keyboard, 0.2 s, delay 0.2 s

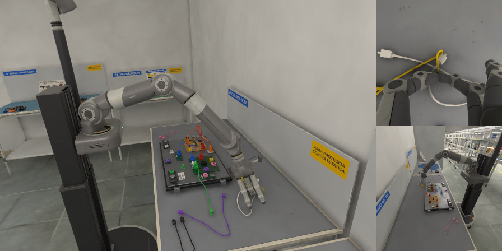R 264 714 922, 36 92 -17, -10 -14 -98, 0, tips 0 -13 158, 30 106 171, 0 6 161, -30 106 170. Base. Camera 739, -2 36 93, 100 6 0

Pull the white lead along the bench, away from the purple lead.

> d9 r3 s6 i2 e8 l2 index 0 -3 1
